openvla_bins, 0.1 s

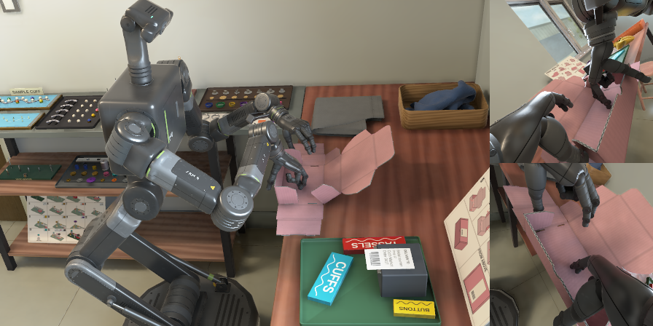R 129 73 1870, -11 89 45, 95 -5 31, 93, tips 15 -7 124, 24 102 126, 6 99 125, -10 40 66, -21 39 59. L 193 -38 1953, 39 91 11, -48 11 87, 86, tips 15 4 124, 24 -96 125, 6 -96 125, -10 -41 66, -21 -39 59. Base. Camera 1083, -10 -85 -52

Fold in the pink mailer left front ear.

128 128 128 128 128 128 253 128 128 128 128 128 128 128 128 128 128 128 128 128 128 128 125 135 122 139 123 134 221 127 127 128 128 128 128 128 128 128 128 128 128 128 128 128 128 128 128
